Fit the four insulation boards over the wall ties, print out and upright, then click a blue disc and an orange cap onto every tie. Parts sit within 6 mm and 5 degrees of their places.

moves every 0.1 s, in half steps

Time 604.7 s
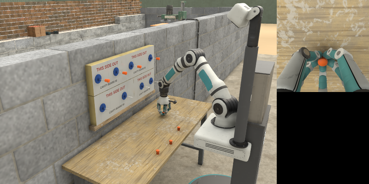C521 R546712693499600502400499493013t500485645i514495645m508511645r492511645l486495645e588584625

R499466520524504508500
R499470525529506511500
R497472527532506514500
R497472527533506516500
R496470528533504518500
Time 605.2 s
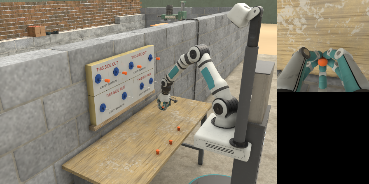C521 R545704701489595528401490497013t500485645i514495645m508511645r492511645l486495645e592577618

R496468528532502520500
R497466527530502521500
R497466527527502524500
R499464528527500527500i490503494m494491494
R503464530527498527500
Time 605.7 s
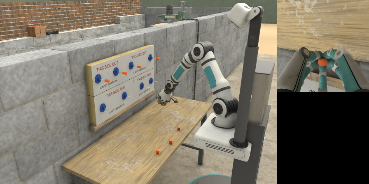C521 R543695709471580552405470493013t500485645i514495645m508511645r492511645l486495645e597572614

R506462530526496528500
R504460529521494529500
R503460527520494531500
R505458526518492532500
R505458523518490532500
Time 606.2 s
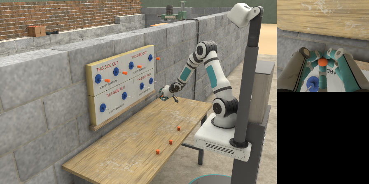C521 R543684717449558564417448481013t500485645i514495645m509511645r492511645l486495645e602571616

R506456522516490532500
R508456520514488533500
R508456520514488533500
R509458519513488532500
R509458516511486533500
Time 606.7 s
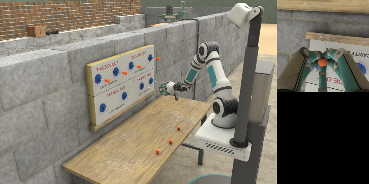C521 R544672723430531564438430465013t500485645i514495645m509511645r492511645l486495645e607574621

R511458515511484533500
R512458513511484533500
R511460512510486532500
R499468514507488526500
R489478515506490519500
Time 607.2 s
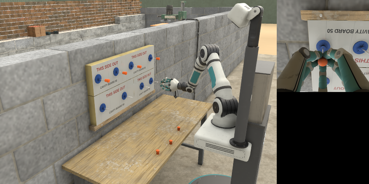C521 R545661727417504555464420452013t500485645i514495645m509511645r492511645l486495645e610580629

R490486509504494510500
hold
Ri490502495m494492495l509505495
hold
hold
